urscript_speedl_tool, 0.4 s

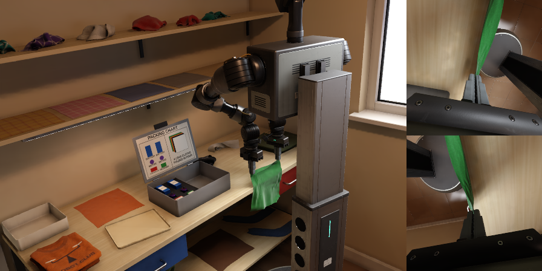R 339 890 1885, 2 100 -3, -70 3 72, 2. L 185 889 1738, 2 100 -2, 69 -3 -72, 2. Base. Camera 1746, -3 36 93, 100 7 0

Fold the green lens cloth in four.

speedl(in_tool([-0.001, 0.148, 0.023, -0.04, -0.01, 0.00]), a=5) # right
rq_move(255) # right
speedl(in_tool([-0.003, -0.146, 0.024, 0.05, 0.00, 0.00]), a=5) # left
rq_move(250) # left
set_base([0.000, 0.000, 0.000])
